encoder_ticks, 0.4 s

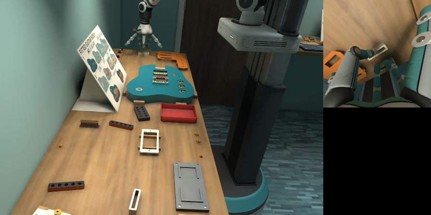R joints 44 65 69 0 47 51, 533 -458 62, 0 0 -100, -10 -100 0, 34, tips 0 -25 146, 113 -37 129, 15 21 147, -14 20 146, -112 -36 129. Torso joints 830. Base. Camera 615 1317 600, -11 -87 -49, -99 9 7
2550,2783,2830,2048,2577,2633,34,0,-25,146,113,-37,129,15,21,147,-14,20,146,-112,-36,129,830,0,0,2048

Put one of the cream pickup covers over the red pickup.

2549,2797,2821,2047,2571,2635,33,0,-25,146,112,-36,129,15,20,147,-14,19,146,-112,-37,129,830,0,0,2048
